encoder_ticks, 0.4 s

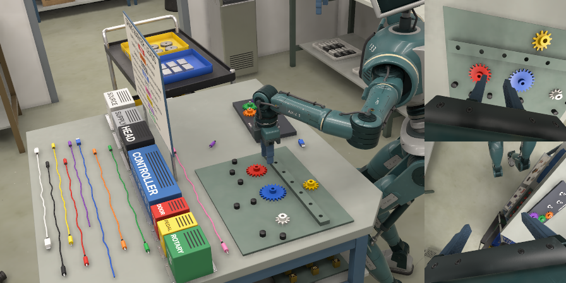R joints 157 42 -120 98 -42 104 -131, 355 -218 351, 0 0 -100, 0 100 0, 110. L joints 88 89 -81 104 92 -97 53, 368 481 88, 0 -1 -100, -61 79 -1, 36. Torso joints 332. Base. Camera -63 1774 986, 37 -77 -52, -92 -38 -8
3830,2531,683,3165,1567,3229,554,110,3048,3064,1130,3230,3094,948,2648,36,332,0,0,2048

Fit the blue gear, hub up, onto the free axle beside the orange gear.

3829,2531,683,3165,1567,3229,553,110,3014,3151,1122,3167,3086,985,2516,36,332,0,0,2048
